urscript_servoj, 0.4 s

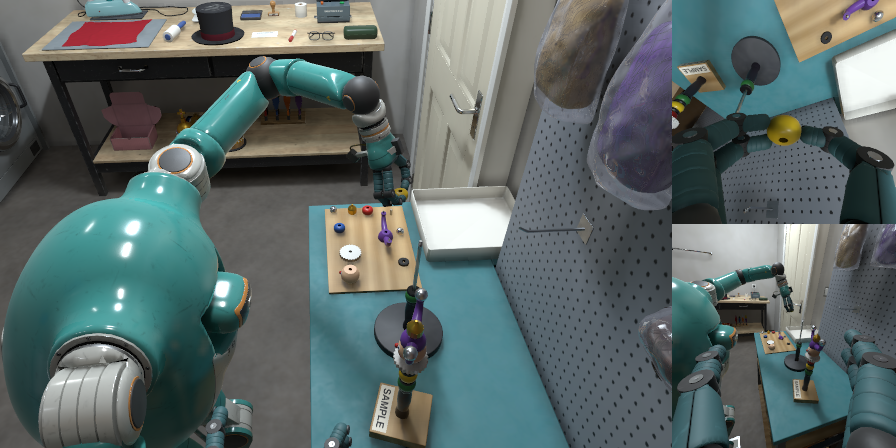R joints 15 46 62 127 -43 89 -120, 266 -306 411, 32 95 -7, 94 -31 13, 126, tips 0 -75 146, 12 74 147, -12 74 147. L joints 100 86 -63 113 -81 75 114, 503 234 312, 37 -22 -90, 50 87 0, 27, tips 0 24 130, 12 -21 131, -12 -19 131. Torso joints 456. Base. Camera 323 -564 934, 4 76 -65, 100 -6 -1
servoj([0.2686, 0.7950, 1.0738, 2.2130, -0.7439, 1.5572, -2.0947]) # right
rq_move(0) # right
set_thumb([0.000, -0.075, 0.146]) # right
set_index([0.012, 0.074, 0.147]) # right
set_middle([-0.012, 0.074, 0.147]) # right
servoj([1.7501, 1.4960, -1.1045, 1.9771, -1.4180, 1.3101, 1.9828]) # left
rq_move(201) # left
set_thumb([0.000, 0.024, 0.130]) # left
set_index([0.012, -0.021, 0.131]) # left
set_middle([-0.012, -0.019, 0.131]) # left
set_torso([0.456])
set_base([0.000, 0.000, 0.0000])

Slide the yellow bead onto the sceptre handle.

servoj([0.2664, 0.7913, 1.0702, 2.2125, -0.7471, 1.5591, -2.0968]) # right
servoj([1.8613, 1.2394, -1.1289, 1.8703, -1.4555, 1.3678, 2.0828]) # left
rq_move(232) # left
set_thumb([0.000, 0.021, 0.129]) # left
set_index([0.012, -0.017, 0.129]) # left
set_middle([-0.012, -0.017, 0.130]) # left
set_torso([0.457])
set_base([0.000, 0.000, -0.0003])
